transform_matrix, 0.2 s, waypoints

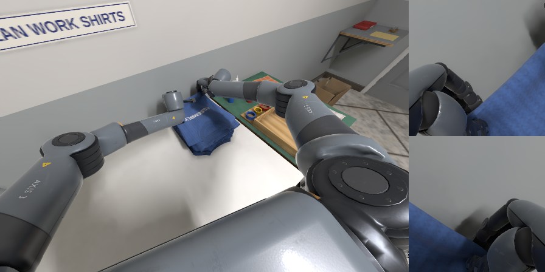R 800 -254 113, 24 7 -97, 93 27 25, 3, tips 16 40 121, 25 58 125, 6 60 124, -13 55 122. L 739 -67 111, 27 3 -96, -96 -9 -27, 3, tips 18 -40 122, 25 -60 125, 6 -59 125, -13 -52 121. Base. Head -20 53. Camera 120 -26 624, 57 -21 -80, -34 -94 0
right matrix: -0.283 0.929 0.240 0.800 0.959 0.274 0.071 -0.254 0.000 0.250 -0.968 0.113; gripper: 0.003; thumb: 0.016 0.040 0.121; index: 0.025 0.058 0.125; middle: 0.006 0.060 0.124; ring: -0.013 0.055 0.122
left matrix: 0.090 -0.959 0.267 0.739 -0.996 -0.087 0.026 -0.067 -0.002 -0.268 -0.963 0.111; gripper: 0.003; thumb: 0.018 -0.040 0.122; index: 0.025 -0.060 0.125; middle: 0.006 -0.059 0.125; ring: -0.013 -0.052 0.121
base: 0.000 0.000 0.000
head: -0.352 0.921

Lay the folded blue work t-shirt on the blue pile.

right matrix: -0.290 0.926 0.241 0.811 0.957 0.282 0.070 -0.251 -0.004 0.251 -0.968 0.100; gripper: 0.000; thumb: 0.021 0.069 0.107; index: 0.023 0.039 0.116; middle: 0.006 0.050 0.120; ring: -0.013 0.053 0.121
left matrix: 0.098 -0.955 0.280 0.752 -0.995 -0.092 0.032 -0.063 -0.005 -0.281 -0.960 0.101; gripper: 0.000; thumb: 0.021 -0.069 0.107; index: 0.023 -0.038 0.116; middle: 0.006 -0.047 0.119
base: 0.000 0.000 -0.001
head: -0.350 0.922
